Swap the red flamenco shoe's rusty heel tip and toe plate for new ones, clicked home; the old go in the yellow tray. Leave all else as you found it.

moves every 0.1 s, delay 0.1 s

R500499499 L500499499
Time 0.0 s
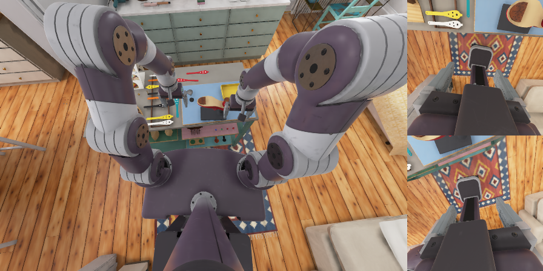C568 R534642327500600500600500497094e540532283 L461647346500600499600500497094e454537301

B503498496
B509493486
B518487472
B526480459
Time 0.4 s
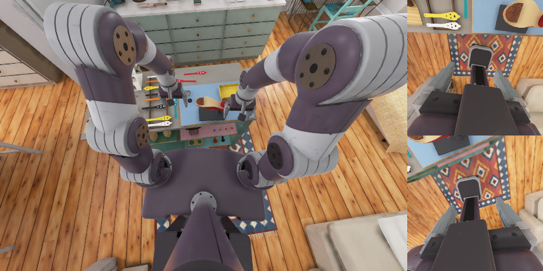C568 R535642328501600500600499497094e541532285 L461647347500600499600500497094e455537301

B534474448
B539469439
B543466432
B545464428
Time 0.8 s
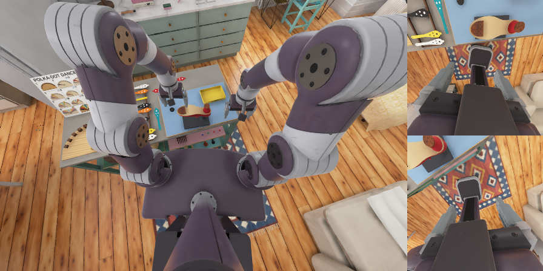C568 R535642327500600499600500497094e538532282 L461647346500600499600500497094e452537297

B545463427
B545464429
B542467435
B536471442
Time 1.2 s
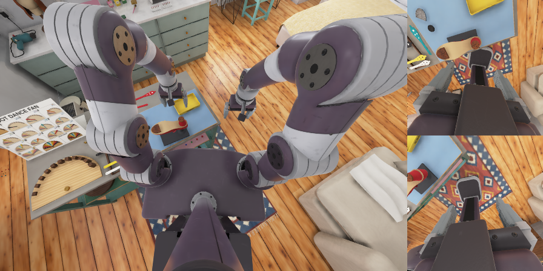C568 R534642327500600499600500497094e537532281 L461647346500600499600500497094e451537297

B530476451
B524483463
B515489477
hold
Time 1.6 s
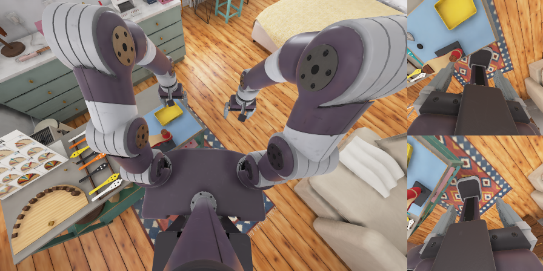C568 R534643326500600499600500497094e538531281 L460647345499600499600501497094e451537298

hold
hold
hold
hold
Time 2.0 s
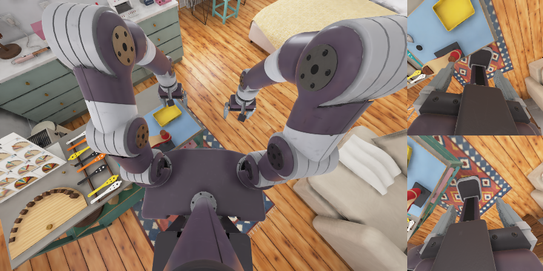C568 R535642327500600500600500497094e541531284 L461647346500600499600500497094e455537302

hold
hold
hold
R499499497 L499499497
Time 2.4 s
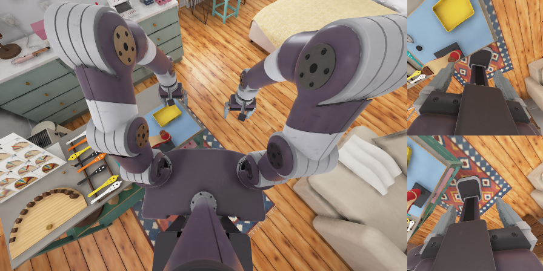C568 R534642327500600499600500497094e540532283 L461647346500600499600500497094e454537301

hold
L499500499500499500471
L495506497500497500500
L490513492500494500500
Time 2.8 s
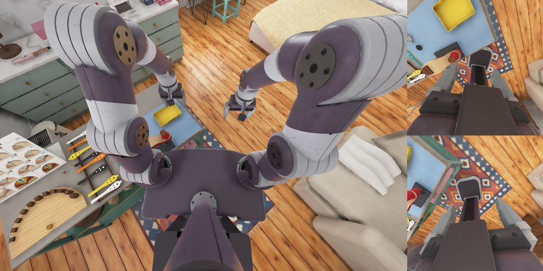C568 R534642327500600500600500497094e540532284 L460647346500600499600500498066e454537302

L483521487501490500500
L477527483501486500500
L473532481501484500500
L471534480501483500500
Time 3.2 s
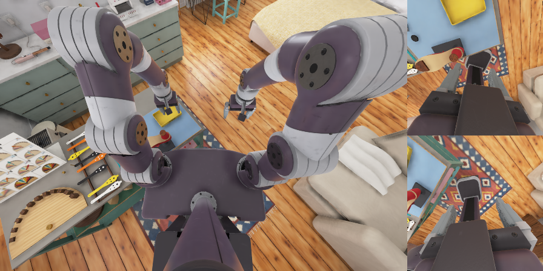C568 R534642327500600499600500497094e540532284 L452658340500600500599500515065e451539305

L470535479500482501500
L471535479500482501500
L473535480501483500500
L475532482501485501500
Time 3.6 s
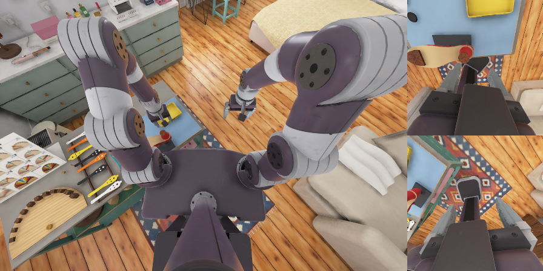C568 R534642327500600499600500497094e540532283 L440674332501600500591500541065e443547313

L480527485500488501500
L487522489500492501500
L494516494
L499510497e495510511
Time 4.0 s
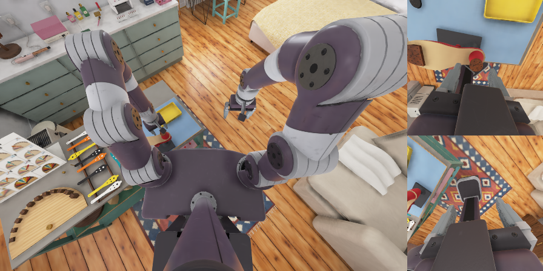C568 R535642327500600500600500497094e540532283 L432685327500600500584500555065e435557320

R501499499e500500500 L501505498e497506508
L501503499
hold
hold
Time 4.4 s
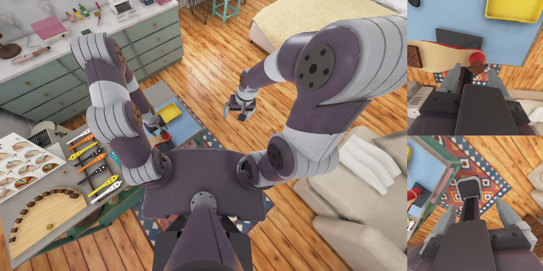C568 R535643327500600499600500497094e540532283 L432688327500600500584500555065e433561323

hold
hold
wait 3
L501498498
hold
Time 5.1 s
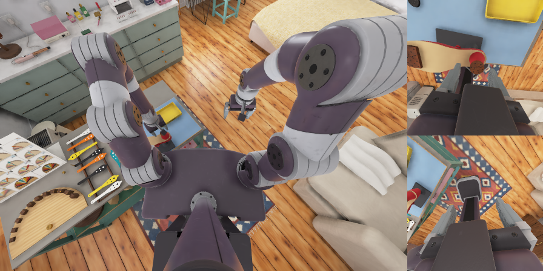C568 R535643327500600499600500497094e540532283 L432688327500600500584500555065e433561324

hold
hold
L502508499500500499487
L504516499
L504514500
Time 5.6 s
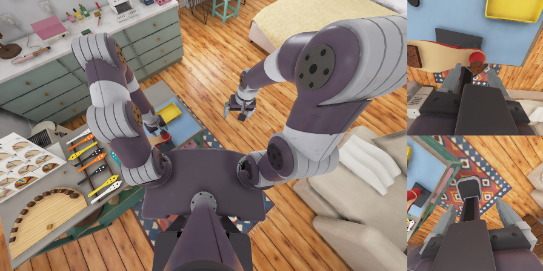C568 R535642327500600499600500497094e540532284 L433689327500600500584500555052e433562325

L503508499
L501503499
hold
hold
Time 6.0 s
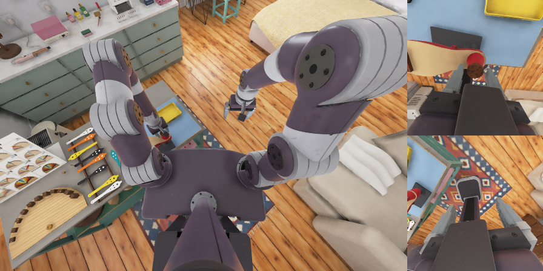C568 R535643327500600499600500497094e540532283 L434694326500600500584500555052e434566327

L501499499501500500460
L501499499500500500460
L500499498500499500463
hold
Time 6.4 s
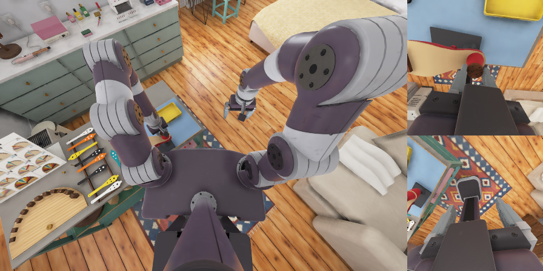C568 R534643327500600499600500497094e540532283 L434694327500600500584500555037e434566327

hold
hold
hold
hold
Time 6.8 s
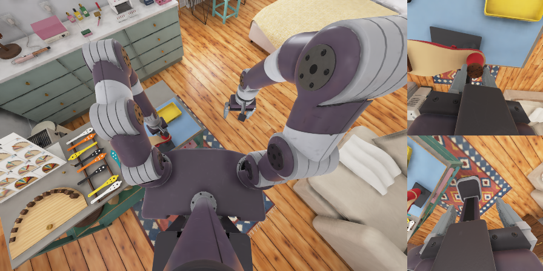C568 R534643327500600499600500497094e540532283 L434694327501600501583499555037e433566327

L500496498
L500493498
L500488498
L500484499
L498477504
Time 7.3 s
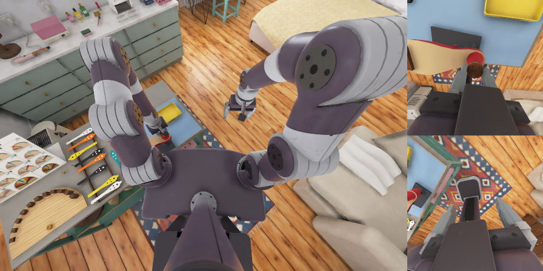C568 R535642327500600499600500497094e540532282 L434691326501600500583499555037e434565325

L496475513
Re500500502 L493484530499501500500e503490493
L490496545500502500500
L489509549500503500500
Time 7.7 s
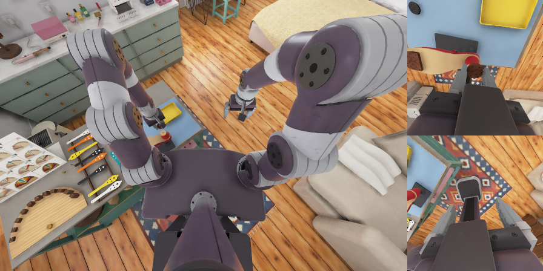C568 R534642327500600500600500497094e540531284 L431683337500600500584500554037e435557322

L488519548501503500500
L489529543501503500500
L490536536501503500500
L492541530502502501500
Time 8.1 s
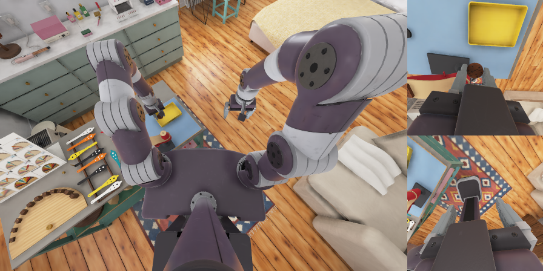C568 R535642327500600500600500497094e540531283 L427694356501600499586500550037e433569330

L493545527502502501500
L494546525502503501500
L494546523
L496546516501502500500
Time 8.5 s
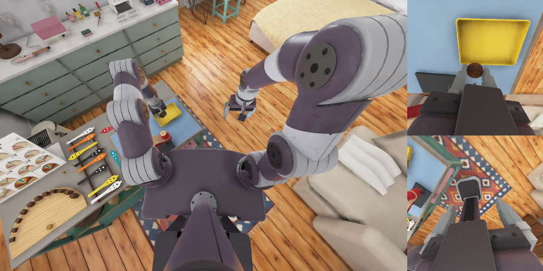C568 R535642327500600500600500497094e540531283 L423714368500600499588500547037e431590339

L498544508
L499536502
L500526499
L501516498
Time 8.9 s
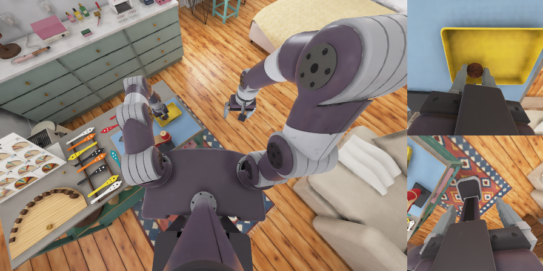C568 R535642327500600500600500497094e540531283 L422731372501600499589500546037e430610341

L501509499501500500514
L500503499501500500512
L500500499
hold
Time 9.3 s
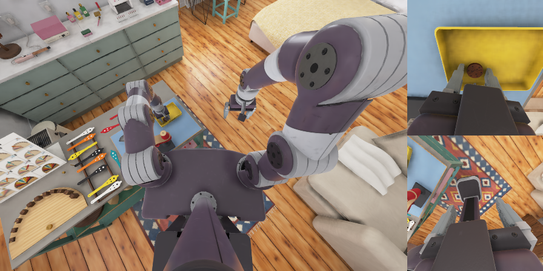C568 R535642327500600499600500497094e540531283 L422735372501600500589499546049e430615341

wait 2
L500490499
L500478499
L499467497
L495461493499500500516
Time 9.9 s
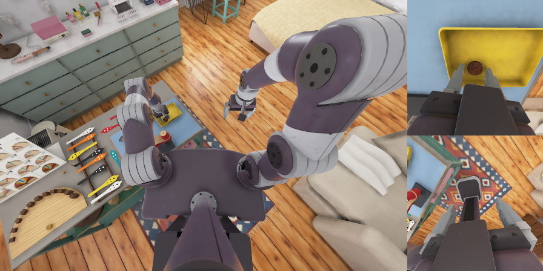C568 R535642327500600499600500497094e540531283 L422730372501600501589499546049e430611341

L481471483
L468487471499501501500
L461496466
L460499465500501500500
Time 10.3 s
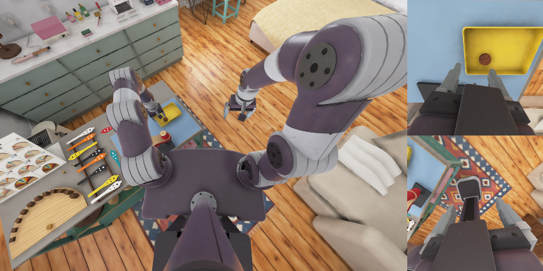C568 R534642327500600499600500497094e540531283 L414719365500600500589500546065e423598338

L460500464500502500500
L461500464
L461499464499501501500
L461499464499501501500
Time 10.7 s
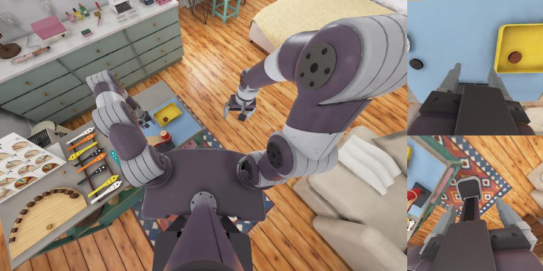C568 R535642327500600499600500497094e541531283 L397719350501600501590499544065e409595330

L461499465499501501500
L461499464499501501500
L461499464500502501500
L461500465
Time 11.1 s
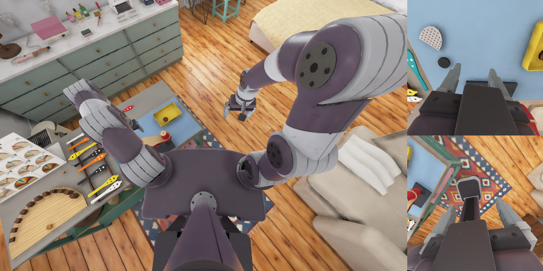C568 R535642327500600499600500497094e541531283 L380719336501600500591499542065e396595319

L463504466
L467510469499501501500
L479517479
L492522491
